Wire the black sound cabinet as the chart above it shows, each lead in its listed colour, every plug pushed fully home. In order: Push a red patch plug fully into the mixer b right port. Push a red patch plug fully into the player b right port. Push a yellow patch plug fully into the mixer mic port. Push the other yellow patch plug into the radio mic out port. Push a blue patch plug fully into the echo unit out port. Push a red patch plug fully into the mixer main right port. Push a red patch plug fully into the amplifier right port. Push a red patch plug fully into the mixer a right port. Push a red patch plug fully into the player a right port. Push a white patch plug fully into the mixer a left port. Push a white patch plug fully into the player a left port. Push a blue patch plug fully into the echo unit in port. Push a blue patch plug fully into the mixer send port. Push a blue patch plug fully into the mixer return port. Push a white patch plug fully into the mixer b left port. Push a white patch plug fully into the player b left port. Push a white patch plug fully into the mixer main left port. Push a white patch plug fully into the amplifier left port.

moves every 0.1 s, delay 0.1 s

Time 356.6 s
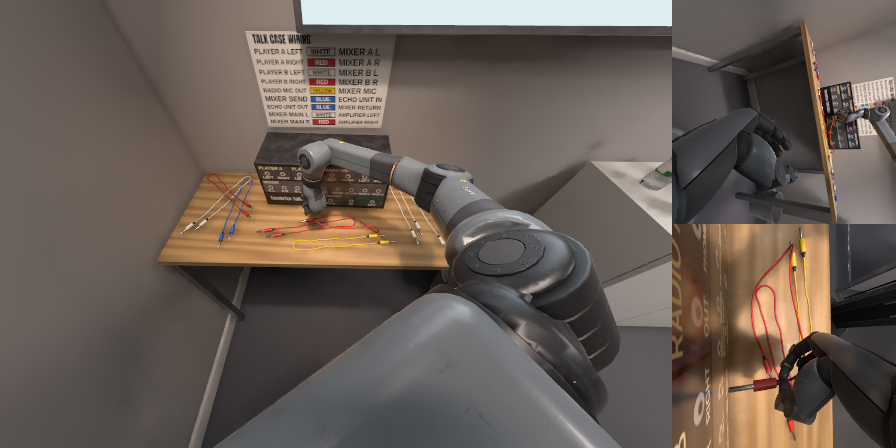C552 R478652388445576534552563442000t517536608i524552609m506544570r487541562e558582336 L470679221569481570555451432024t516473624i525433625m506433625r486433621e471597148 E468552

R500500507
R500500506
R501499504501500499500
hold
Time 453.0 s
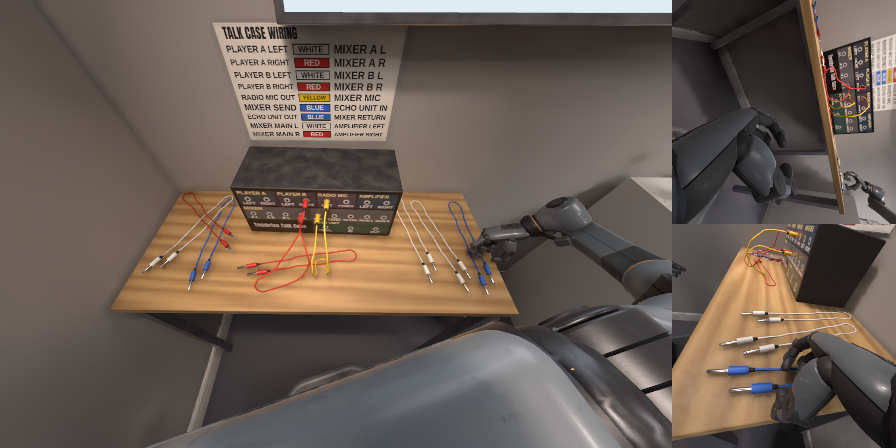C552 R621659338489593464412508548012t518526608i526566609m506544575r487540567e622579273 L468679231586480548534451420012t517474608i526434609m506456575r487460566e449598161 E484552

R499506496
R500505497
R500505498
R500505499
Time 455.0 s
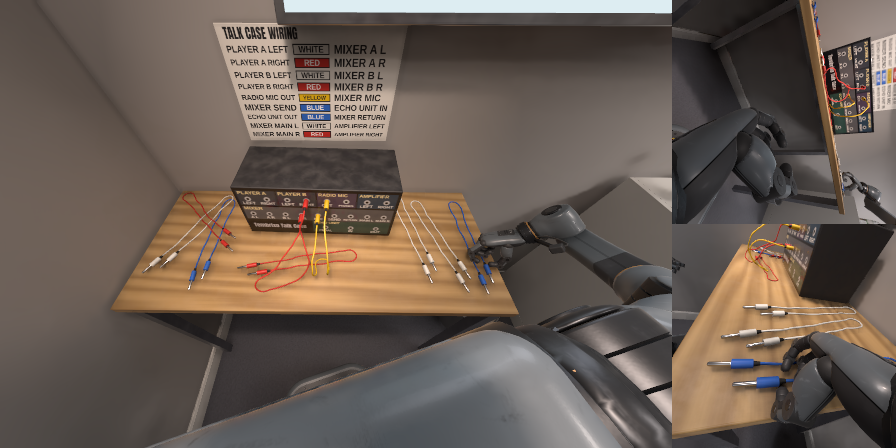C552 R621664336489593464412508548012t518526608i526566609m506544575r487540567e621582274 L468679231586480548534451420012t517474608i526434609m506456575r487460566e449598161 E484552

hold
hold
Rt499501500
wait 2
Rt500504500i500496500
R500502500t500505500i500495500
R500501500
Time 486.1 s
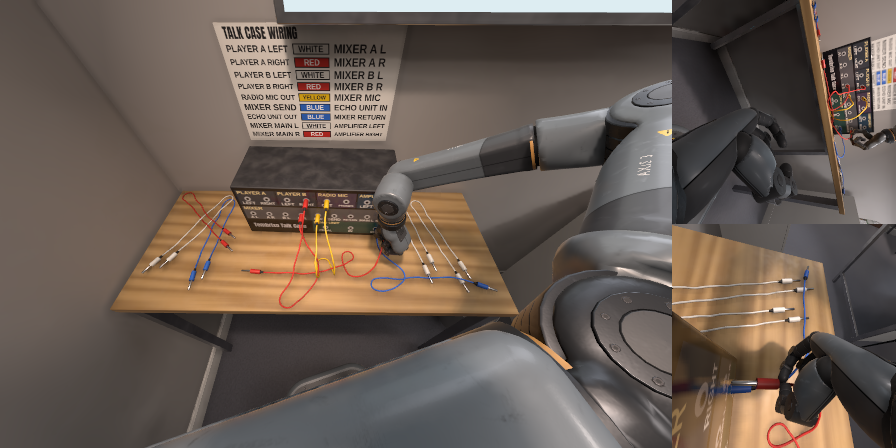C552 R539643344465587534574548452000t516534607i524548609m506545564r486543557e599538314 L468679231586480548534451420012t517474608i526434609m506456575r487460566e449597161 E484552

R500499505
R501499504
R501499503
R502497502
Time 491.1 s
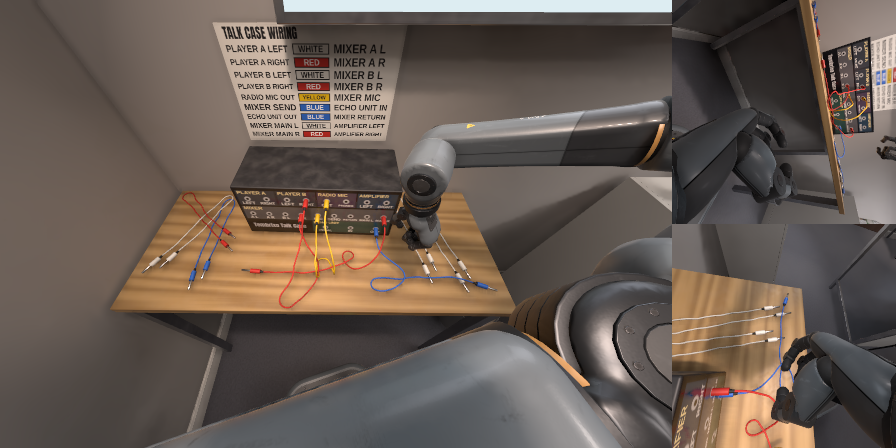C552 R546614332465587536575549455012t517527607i526567609m506544575r487540567e614529294 L468679231586480548534451420012t517474608i526434609m506456575r487460566e449597161 E484552

R546486525493483495500
R548495523493477492500
R538499516494473489500
R521502510496471487500
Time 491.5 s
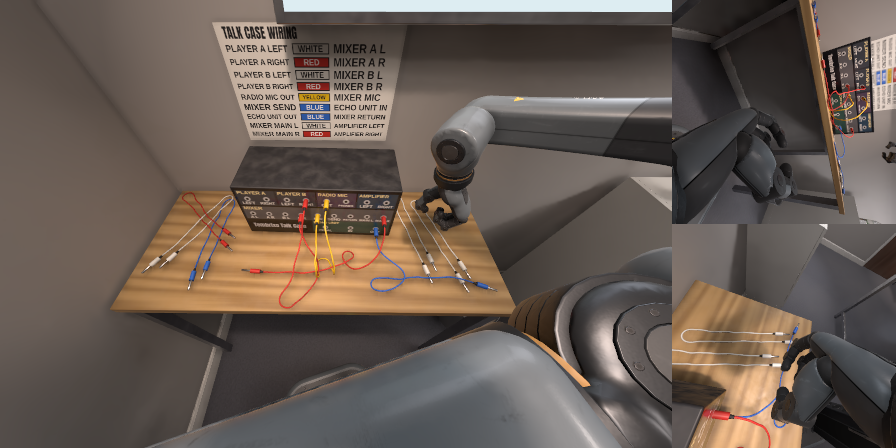C552 R564608340466593516590537478012t517526607i526567609m506544575r487540567e618529283 L467678231586481548534451420012t517474608i526434609m506456575r487460566e448597161 E484552

R507505508497471487500
R496508507498471487500
R488510506499472487500e488496524
R479511506500472488500e483495529
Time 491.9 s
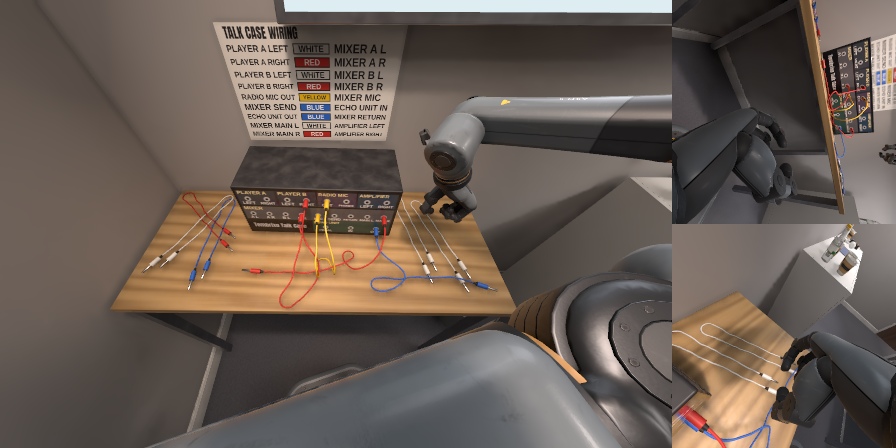C552 R566611343479598501597521513012t517526607i526567609m506544575r487540567e618529287 L468679231586480548534451420012t517474608i526434609m506456575r487460566e449597161 E484552

R471511507502471489500
R461511506504470490500
R453511504506470491500
R444510502508471494500
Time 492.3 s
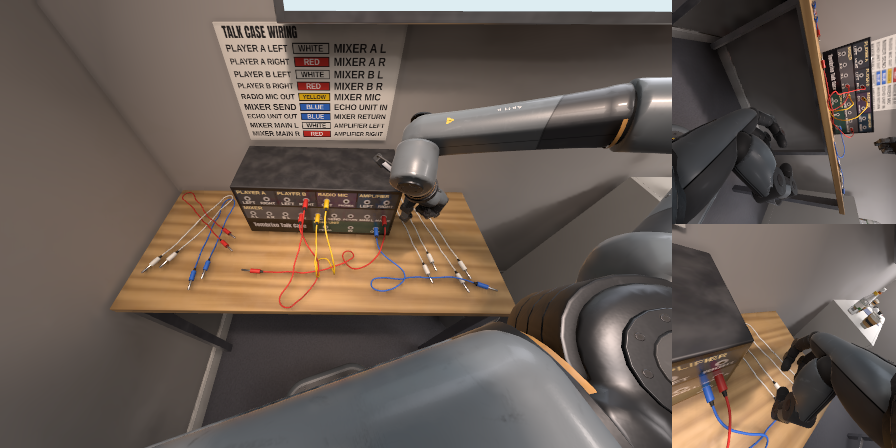C552 R552616345495600499584505554012t517526607i526567609m506544575r487540567e609527300 L468678231586480548534451420012t517474608i526434609m506456575r487460566e449597161 E484552

R437508500510472497500
R431505496511473499500e452500537
R429503491511474501500e449500533
R428501486511476504500e449503527
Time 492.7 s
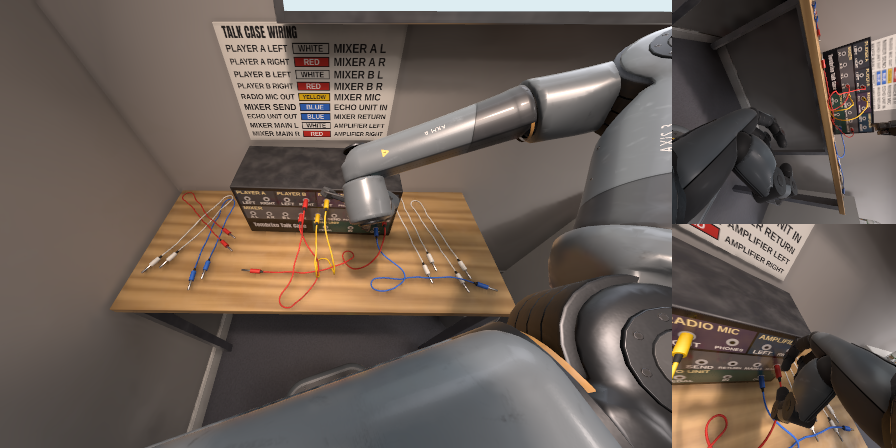C552 R525619344497599512554491583012t517526607i526567609m506544575r487540567e591528317 L468678231586481548534451420012t517474608i526434609m506456575r487460566e449597160 E484552

R429501481510479507500e449507522
R432500478508482508500
R433500475507484509500
R434501473505487510500
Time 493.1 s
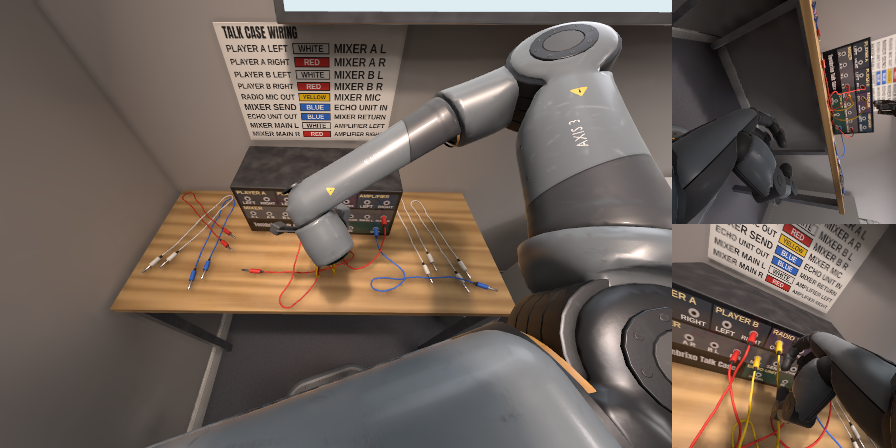C552 R490619335481595523526482595012t517526607i526567609m506544575r487540567e562532328 L468678231586481548534451420012t517474608i526434609m506456575r487460566e449597161 E484552

R434502470503489511500
R436507471500494512500
R438515474497499512500
R447525486492509510500
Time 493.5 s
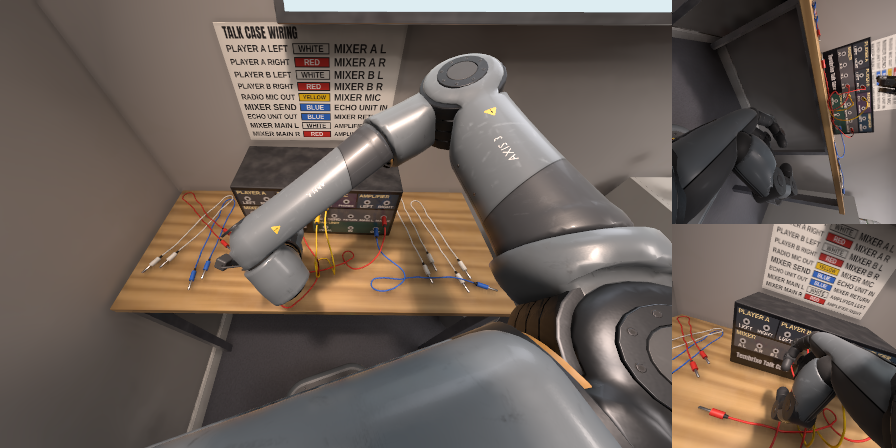C552 R462622322464591521519485597012t517526607i526567609m506544575r487540567e539541329 L468678231586481548534451420012t517474608i526434609m506456575r487460566e449597161 E484552

R458533499487519507500
R476535513485524504500
R491531519486524502500
R499518514491516501500
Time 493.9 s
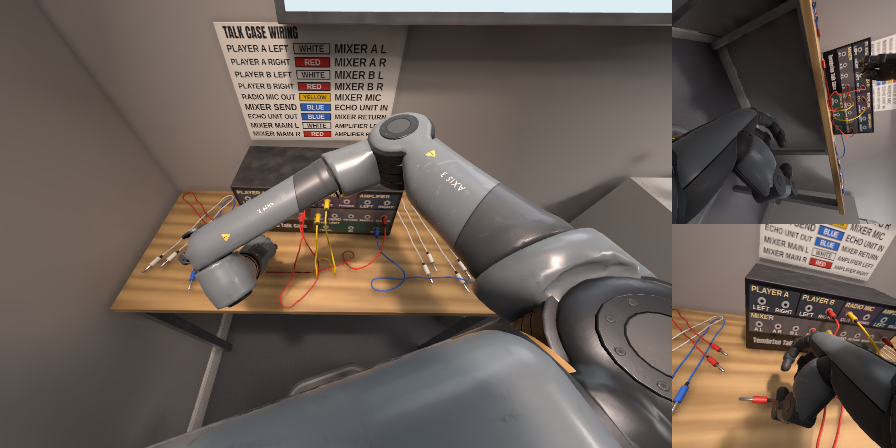C552 R450636325464592515549504587012t517526607i526567609m506544575r487540567e529557326 L468679231586480548534451420012t517474608i526434609m506456575r487460566e449597161 E484552

R502509505
R501517501
R500530501
R500533501
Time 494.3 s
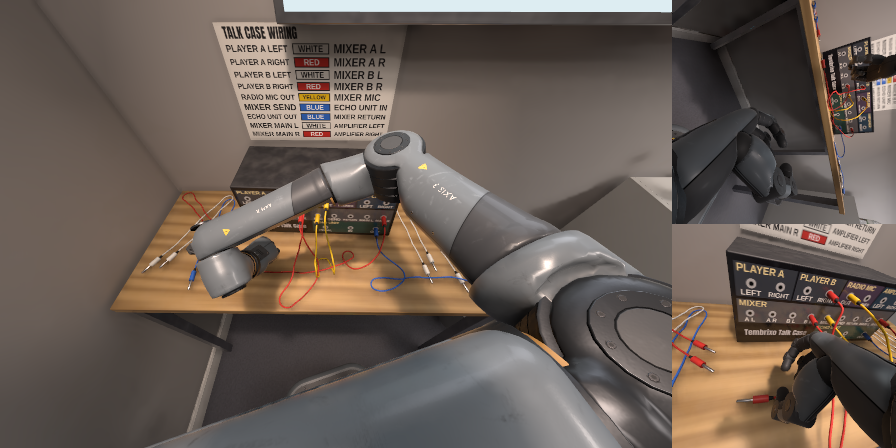C552 R449643326465592514553507584012t517526607i526567609m506544575r487540567e528561326 L468679231586481548534451420012t517474608i526434609m506456575r487460566e449597161 E484552

R500529501
R501523501
R501517500
R501510500
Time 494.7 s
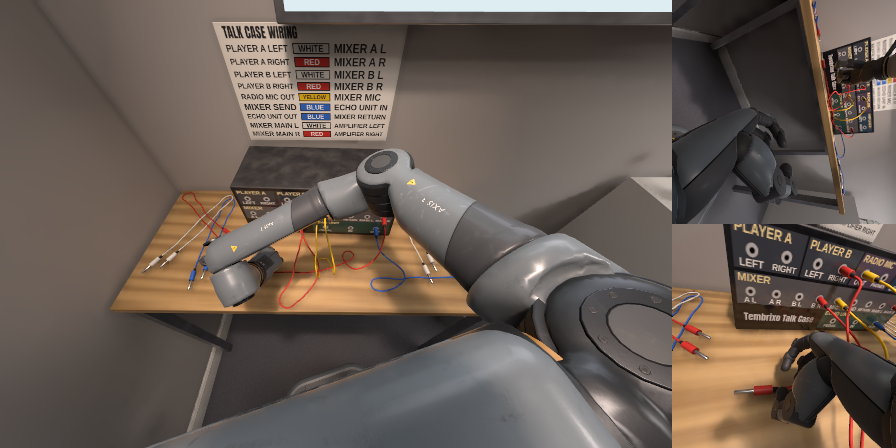C552 R450655326465592515553507584012t517526607i526567609m506544575r487540567e526568323 L468678231586481548534451420012t517474608i526434609m506456575r487460566e449597161 E484552

hold
hold
hold
R500501500
R499503500
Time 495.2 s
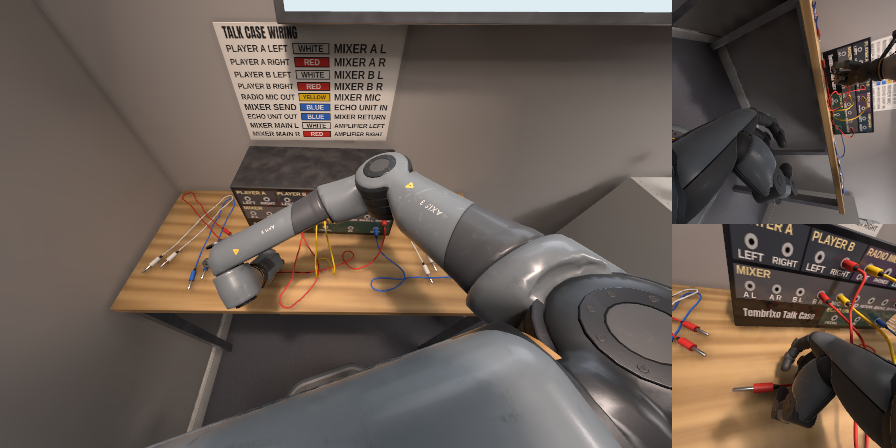C552 R450656326465592514553507584012t517526607i526567609m506544575r487540567e526569323 L468678231586480548534451420012t517474608i526434609m506456575r487460566e449597161 E484552

R498505501
R498505502499500500500
R499505502
R499505501
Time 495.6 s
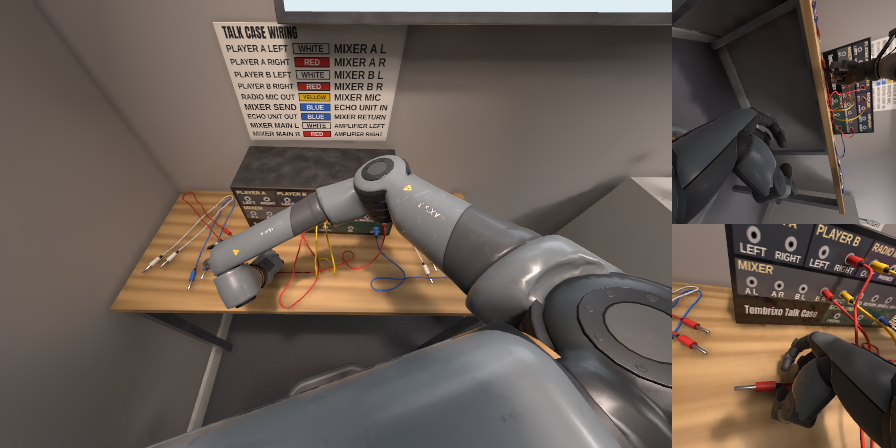C552 R449658327465593514553508584012t517526607i526567609m506544575r487540567e525570322 L468678231586480548534451420012t517474608i526434609m506456575r487460566e449597161 E484552

R499506500
R499506500
R499506500
R500505500
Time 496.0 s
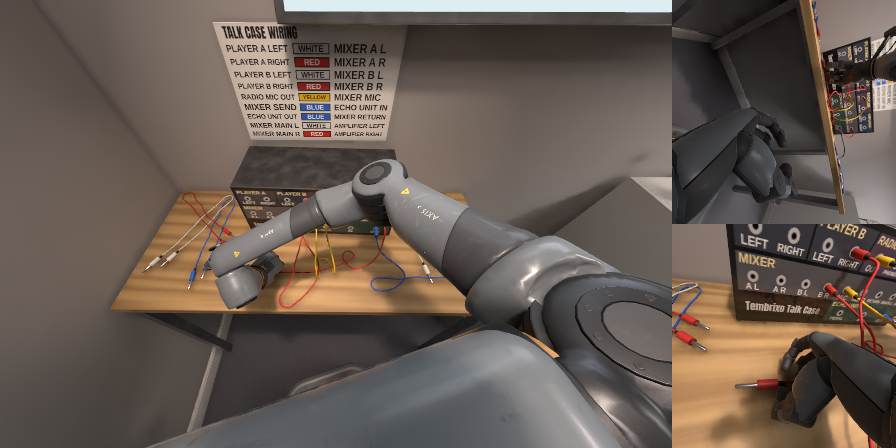C552 R448661327465593513553508584012t517526607i526567609m506544575r487540567e524571321 L468678231586480548534451420012t517474608i526434609m506456575r487460566e449597161 E484552

R500505501
R500505501
R500506500
R500506500
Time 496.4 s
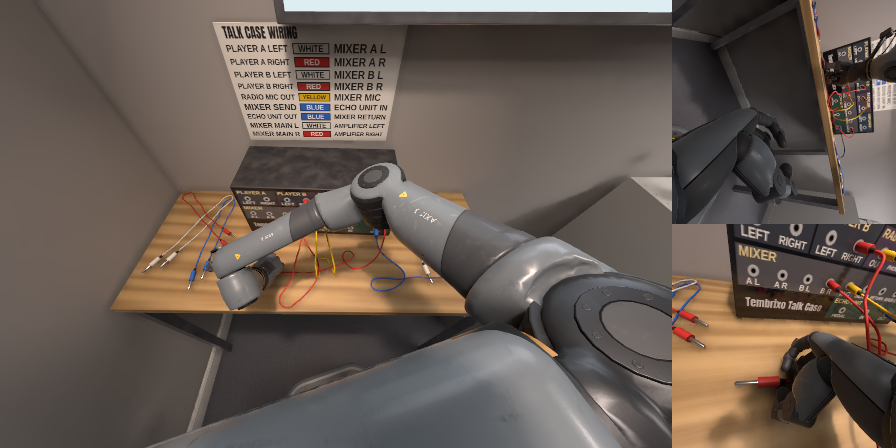C552 R448663327465593514553508584012t517526607i526567609m506544575r487540567e524572321 L468678231586480548534451420012t517474608i526434609m506456575r487460566e449597161 E484552

R500505500
R500500500
hold
R500500500
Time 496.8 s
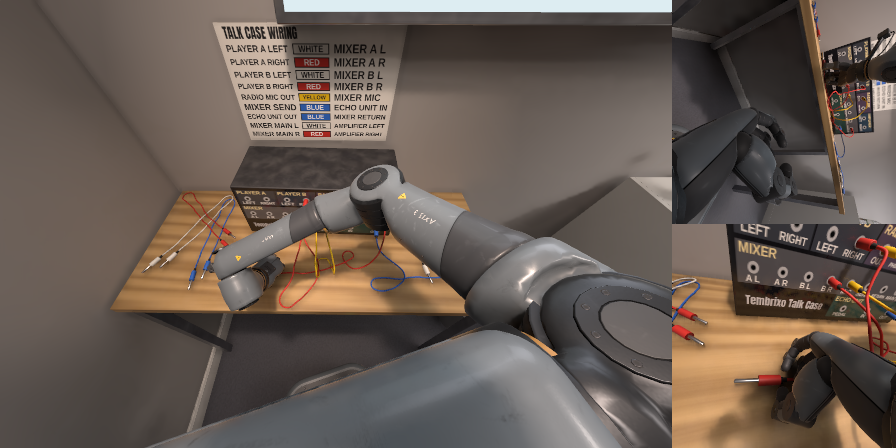C552 R448664327465593514553508584012t517526607i526566609m506544575r487540567e524573321 L468679231586480548534451420012t517474608i526434609m506456575r487460566e449597161 E484552

hold
hold
hold
hold
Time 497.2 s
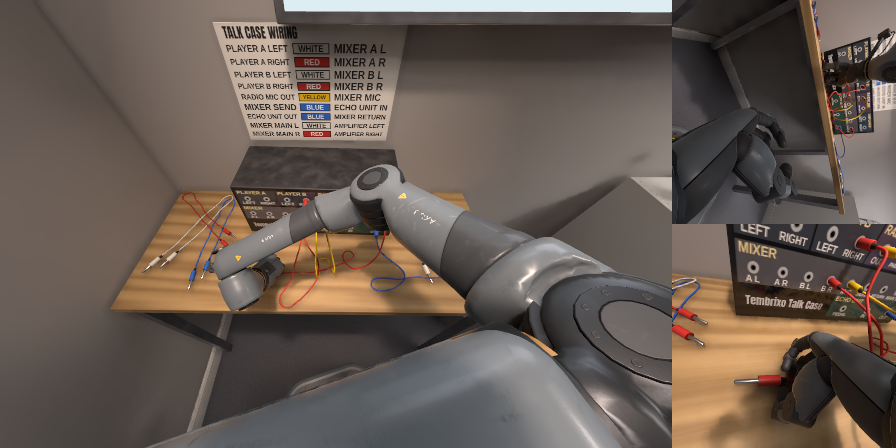C552 R448664327465593514553508584012t517526607i526566609m506544575r487540567e524573320 L468678231586480548534451420012t517474608i526434609m506456575r487460566e449597161 E484552

Ri500499500
R501500500t500505500i500495500
R503500500
R503500500i500495500
Ri500495500
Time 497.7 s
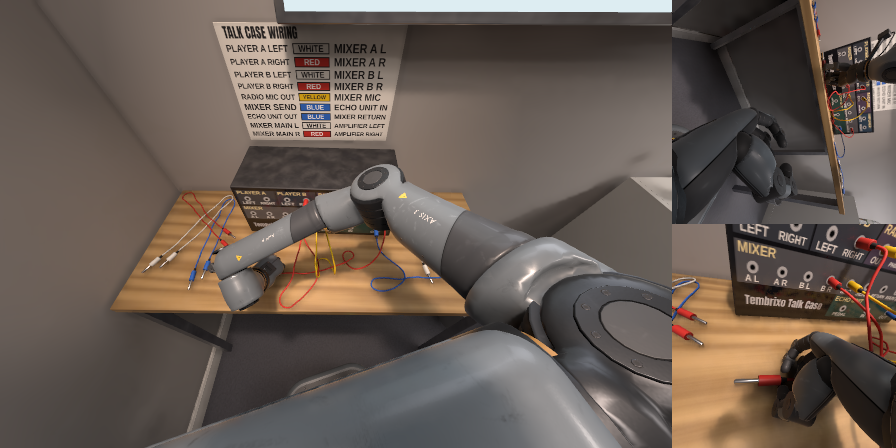C552 R449664327465593514553508584007t517530607i525563609m506544575r487540567e524573321 L468678231586480548534451420012t517474608i526434609m506456575r487460566e449597161 E484552

Ri500495500
Rt500501500i500495500
Rt500502501i500495500
Rt500503501i500495500
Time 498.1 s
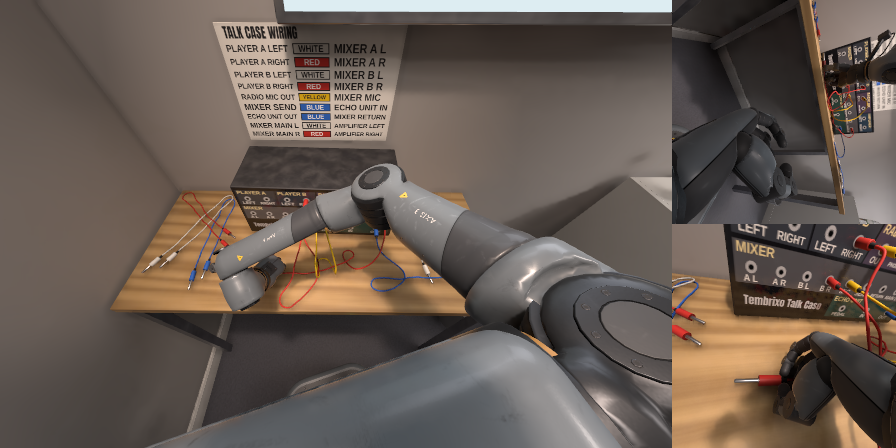C552 R449664327465593514553508584002t518532607i525556609m506544575r487540567e524573321 L468678231586480548534451420012t517474608i526434609m506456575r487460566e449597161 E484552

Rt500502500i500497500
R500501500t500495500i501511499
Rt500491500i502516499
Rt499490500
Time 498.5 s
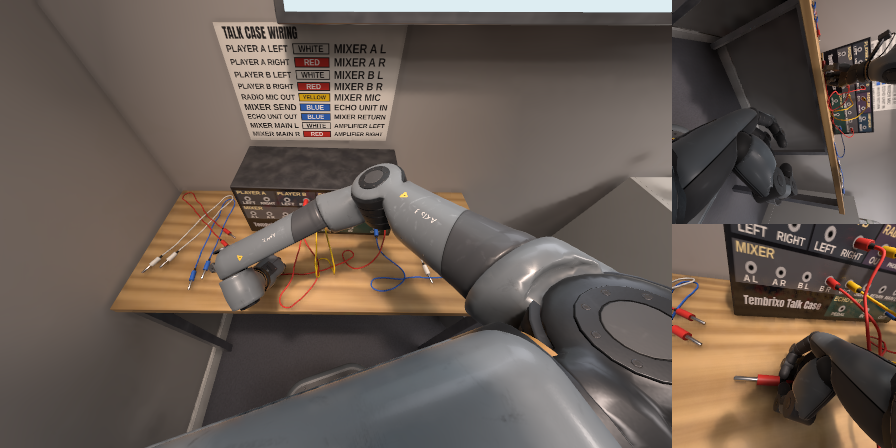C552 R449664327465593514553508584000t518533608i525555609m506544575r487540567e524573321 L468679231586480548534451420012t517474608i526434609m506456575r487460566e449597161 E484552

Rt499492500i500505500
Ri500499500
Rt500499500
Ri500499500
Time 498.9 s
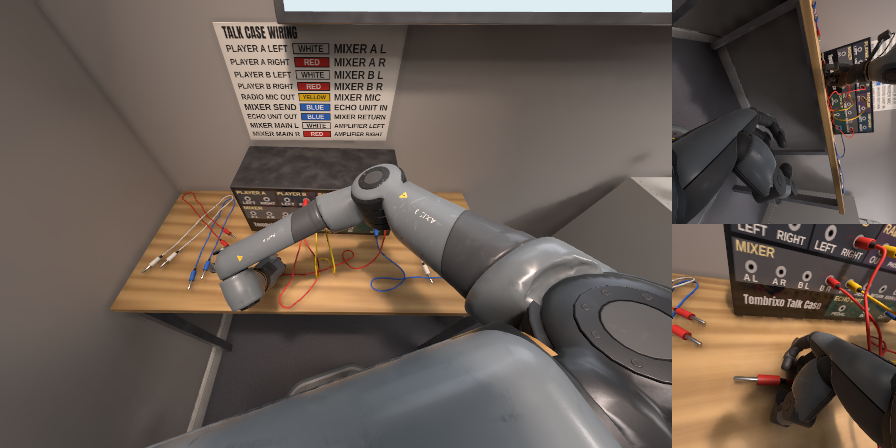C552 R449664327465593514553508584016t517523607i526568609m506544575r487540567e524573321 L468678231586480548534451420012t517474608i526434609m506456575r487460566e449597161 E484552

Rt501506499i500496498m500500498r500500498
Rt501511497i499491496m500500497r500500497
Rt501512497i499490496
Rt501509498m500500497r500500497
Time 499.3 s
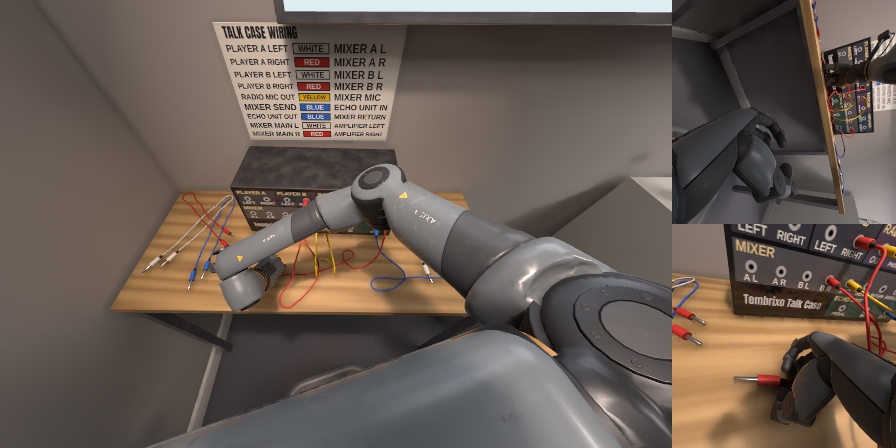C552 R449664327465593514553508584009t518528606i525563607m506544573r487540565e524573321 L468678231586480548534451420012t517474608i526434609m506456575r487460566e449597161 E484552

Rt499495503i500507504m500500503r500500503
Rt499492503
hold
hold
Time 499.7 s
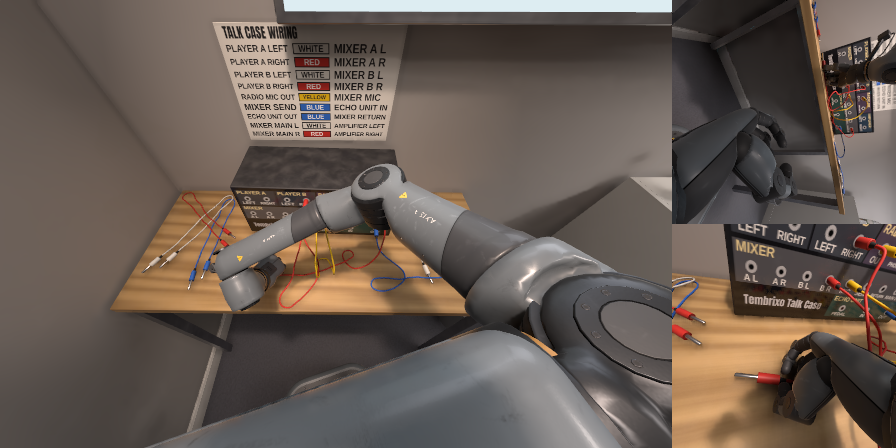C552 R449664327465593514553508584009t517529607i526564609m506544574r487540566e524573321 L468678231586480548534451420012t517474608i526434609m506456575r487460566e449597161 E484552

Rt500498500i500501500
Rt500498500
hold
Rt500500501
hold
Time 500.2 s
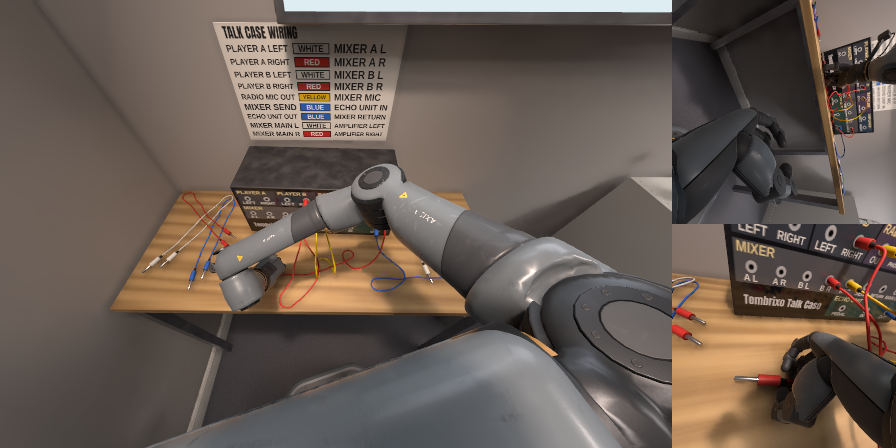C552 R449664327465593514553508584012t517526607i526566609m506544575r487540567e524573321 L468678231586480548534451420012t517474608i526434609m506456575r487460566e449597161 E484552

hold
R501500500t500505500i500495500
R503501500
Ri500495500
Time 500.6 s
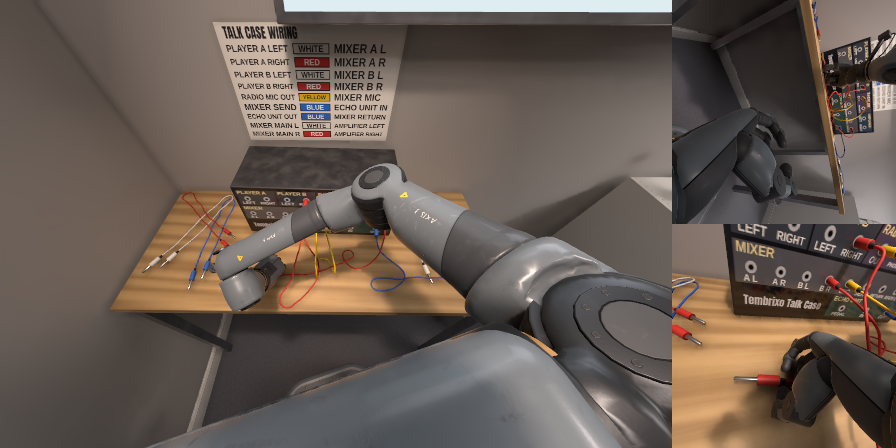C552 R449664327465593513553508584009t517528608i525564609m506544575r487540567e525573321 L468679231586480548534451420012t517474608i526434609m506456575r487460566e449597161 E484552

Ri500495500
Ri500495500
Rt500501500i500495500
Rt499502500i499495500
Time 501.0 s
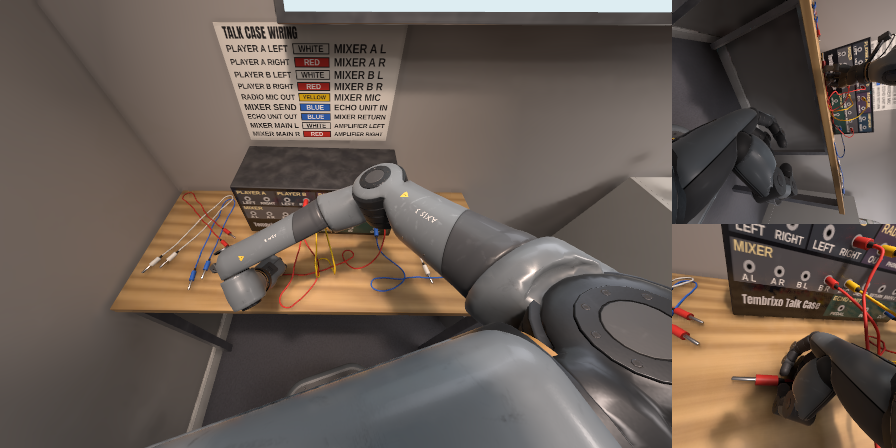C552 R450664327465593514553508584003t518531607i525558609m506544575r487540567e525573321 L468678231586480548534451420012t517474608i526434609m506456575r487460566e449597161 E484552

Rt499503500i499495500
Rt499504500i499495500
Rt500504500i500495499
Rt500500501i500499499
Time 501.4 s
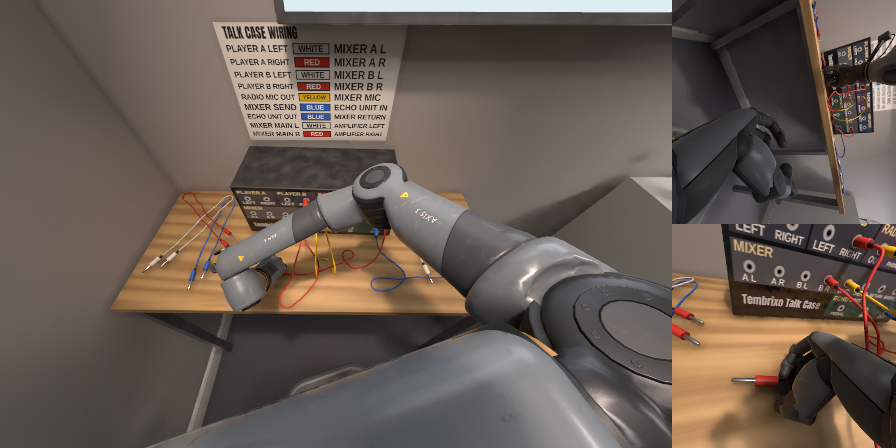C552 R450664327465593514553508584000t517534607i524552609m506544575r487540567e525573321 L468679231586480548534451420012t517474608i526434609m506456575r487460566e449597161 E484552

Rt501505498i500495496m500500498r500500498
Rt501509496i499491494m500500497r500500497
Rt501512495i499489493
R500500500t501509497i499492496m500500497r500500497
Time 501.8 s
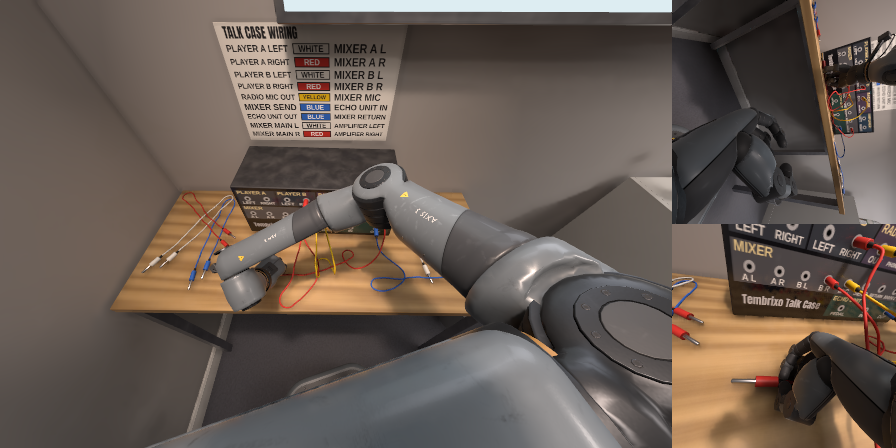C552 R450664327465593513553508584000t517535607i524551608m506544573r487541565e525573321 L468679231586480548534451420012t517474608i526434609m506456575r487460566e449597161 E484552

Rt501505498i500495497m500500497r500500497
Rt501503499i500496499m500500497
Ri500496498r500501498
hold
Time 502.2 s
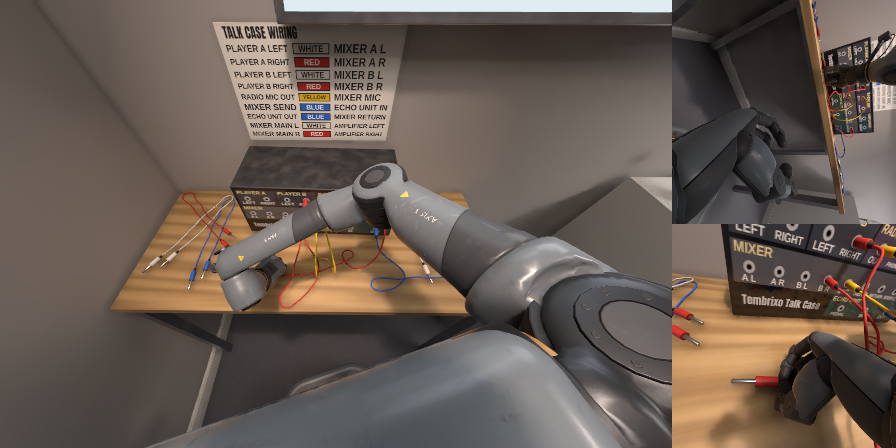C552 R450664327465593514553508584000t517535607i524551609m506544569r487541562e525573321 L468678231586480548534451420012t517474608i526434609m506456575r487460566e449597161 E484552

Rt501504499
R500496500r500500501
R500485500m500500501
R500472500
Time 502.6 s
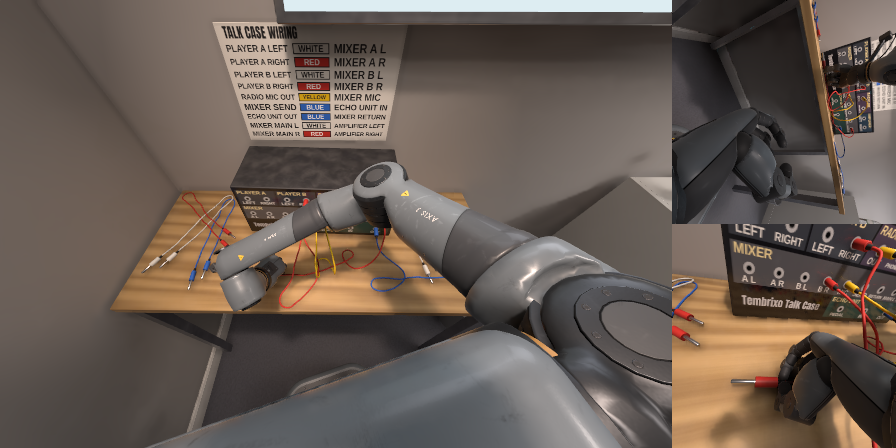C552 R450663327465593513553508584000t517535608i524551609m506544569r487541561e525572321 L468678231586480548534451420012t517474608i526434609m506456575r487460566e449597161 E484552

R500461500m500500499
R500454500t501505498i500495497m500500498r500500498
R500450500t501506498m500500497
R503458492495501500500t501507497i500494496r500500497
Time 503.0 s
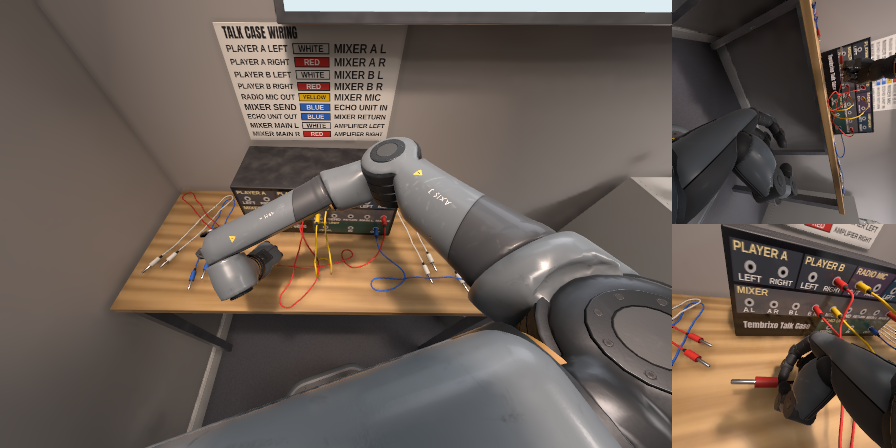C552 R450645327464592514553508584000t517535608i524550609m506544568r487541561e528563325 L468678231586480548534451420012t517474608i526434609m506456575r487460566e449597161 E484552

R512479472485501501500t501505498i500496498r500500499
R521498460476503503500m500500501r500500501
R527506464472507504500m500500502e539521506
R529506475471511503500r500500502
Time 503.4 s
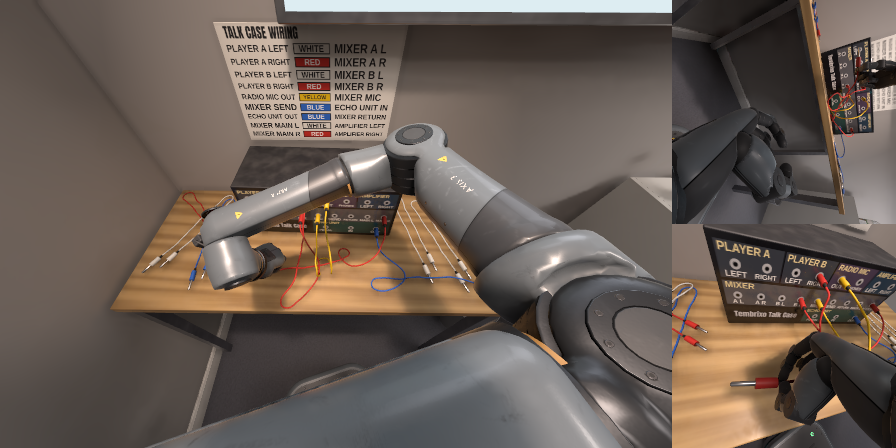C552 R458638313461591488557534575000t517535608i524551609m506544568r487541560e540561329 L468679231586480548534451420012t517474608i526434609m506456575r487460566e449597161 E484552

R531506484471514503500i500495497m500500502
R533504490471516504500r500500501
R535503495472517504500
R538502500474519504500
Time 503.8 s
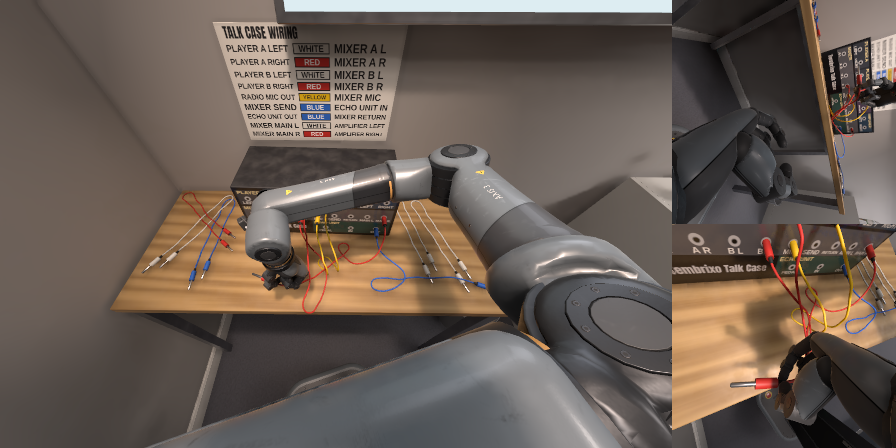C552 R469639307453581465567559545000t517535608i524550609m506544569r487541561e556568329 L468679231586480548534451420012t517474608i526434609m506456575r487460566e449597161 E484552

R542502504476521504500
R547501508478523504500
R552499512481525503500
R556498516484527501500
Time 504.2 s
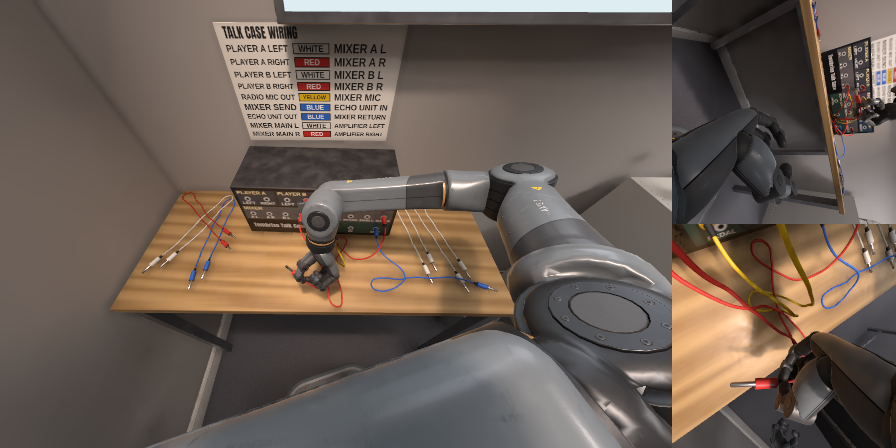C552 R487638309436564458571571500000t517535608i524550609m506544570r487541562e582572322 L468679231586480548534451420012t517474608i526434609m506456575r487460566e449597161 E484552

R560496518489529499500
R563492520494530496500
R562487520499529493500
R558483521505528490500t501505498
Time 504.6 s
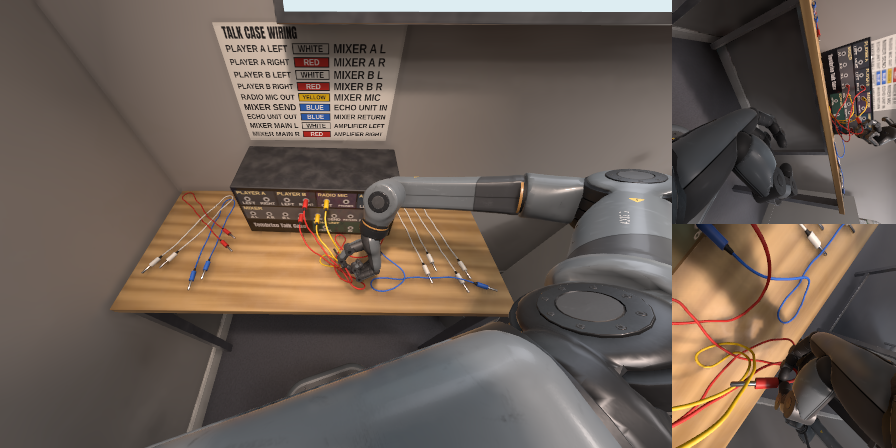C552 R513635318424562482564566461000t517535608i524550609m506544570r487541562e607563307 L468679231586480548534451420012t517474608i526434609m506456575r487460566e449597161 E484552

R550478520511526488500t501506497i499494496m500500499r500500499
R540475519515523488500t501507497m500500498r500500498
R530472519519520489500t502506497m500500497r500500497
R521475516518515491500m500500497
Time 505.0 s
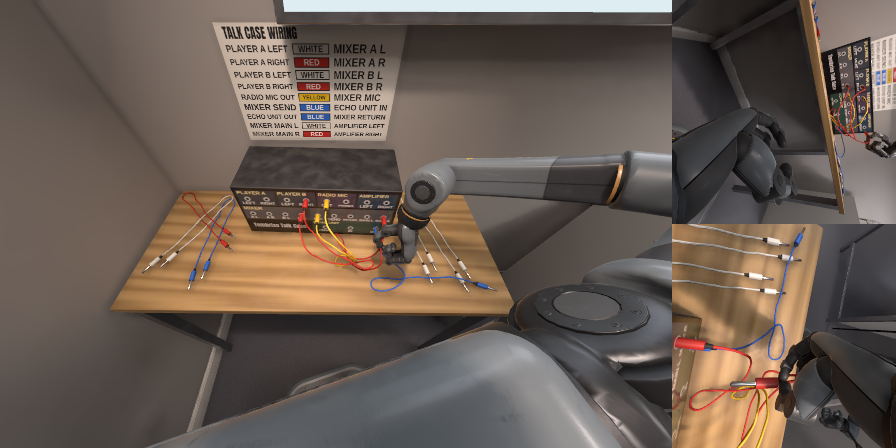C552 R535624330437573526556566450000t516535608i524550609m506544568r487541560e619540289 L468679231586480548534451420012t517474608i526434609m506456575r487460566e449597161 E484552

R510486508510508495500m500500497r500501498
R502499504m500500497r500501498
R500511505m500501498
R501514507
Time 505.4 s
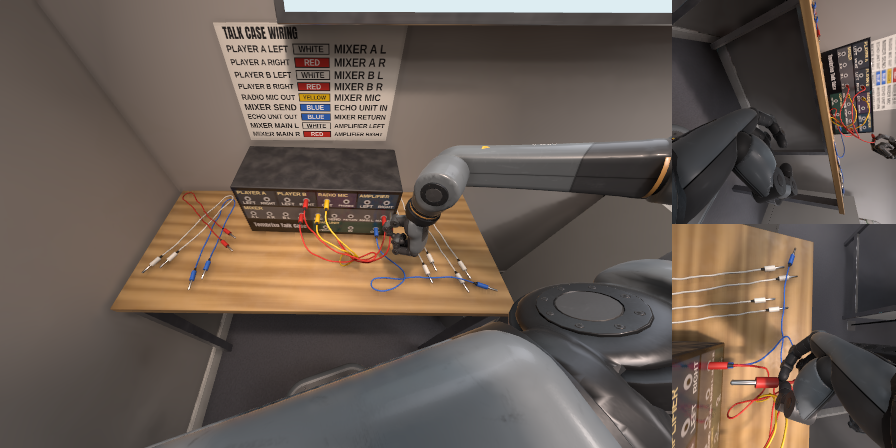C552 R538622332443573537556568452000t517535608i524550609m506544565r487542558e619537287 L468679231586480548534451420012t517474608i526434609m506456575r487460566e449597161 E484552

R500509504
hold
hold
hold
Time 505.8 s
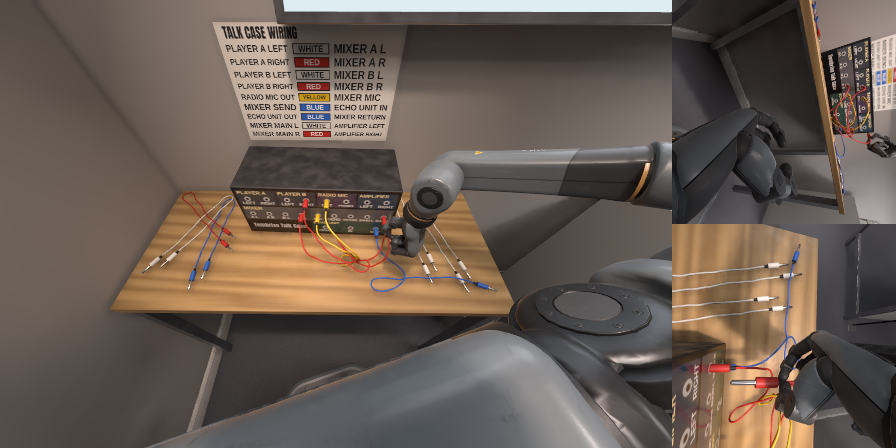C552 R538625334443573537556568452000t517535608i524550609m506545564r487542557e619540289 L468679231586480548534451420012t517474608i526434609m506456575r487460566e449597161 E484552

hold
hold
R500499505499500500500
R499499509499499500500
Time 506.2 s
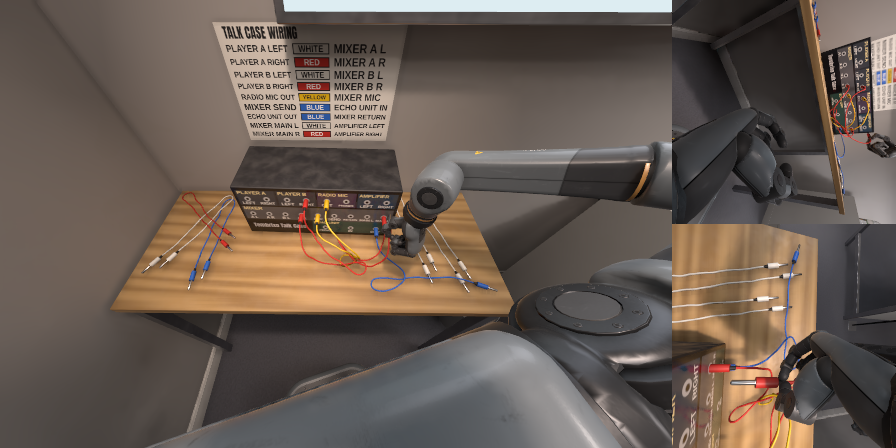C552 R538625334443573537556568452000t517535608i524550609m506545564r487542557e619540289 L468679231586480548534451420012t517474608i526434609m506456575r487460566e449597161 E484552

R499500513498499500500
R499500514498499500500
R499500514
R499500513
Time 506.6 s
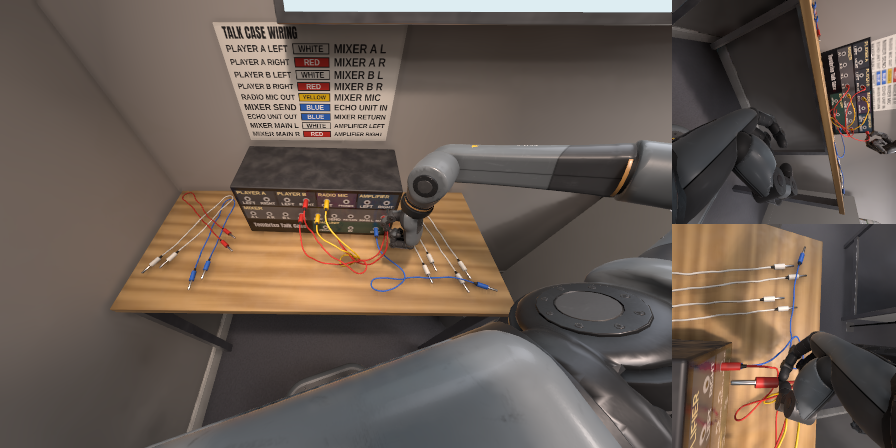C552 R537625340442574534557566451000t517535608i524550609m506545564r487542557e618543292 L468679231586481548534451420012t517474608i526434609m506456575r487460566e449597161 E484552

R500499511
R501499509
R501499508500500500500
R501499507
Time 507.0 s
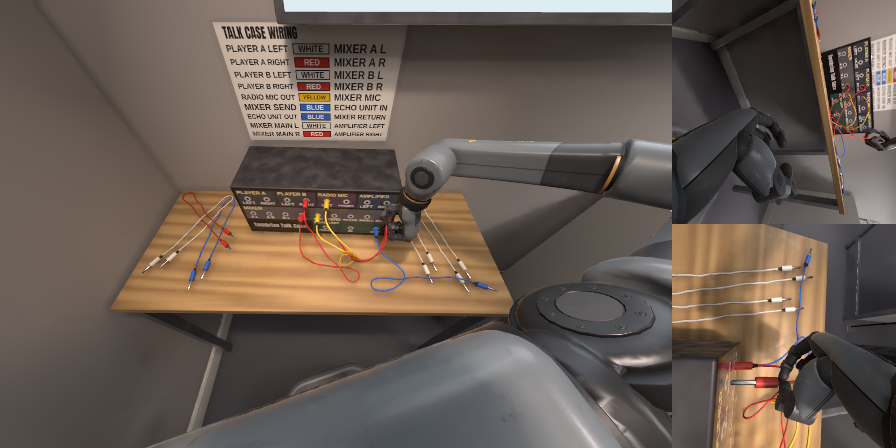C552 R538625344442574534557566451000t517535608i524550609m506545564r487542557e617544294 L468679231586480548534451420012t517474608i526434609m506456575r487460566e449597161 E484552

R502498505
R502497503501501500500
R503496501
R503496501501501500500
